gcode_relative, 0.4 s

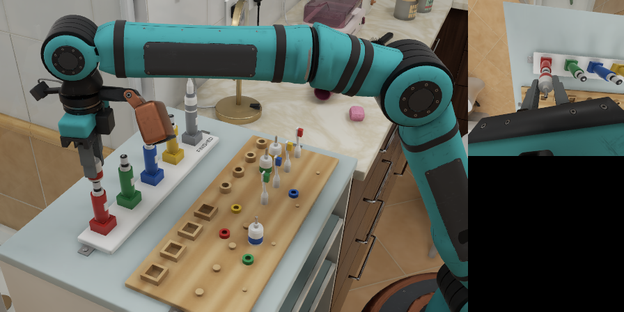R 653 547 151, -1 0 -100, 51 -86 0, 26. Camera -32 1012 735, 51 -64 -58, -78 -63 1

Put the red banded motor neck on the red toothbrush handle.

G91 G1 X0.3 Y0.5 Z-2.7 A0.0 B0.0 C0.0 S0.4
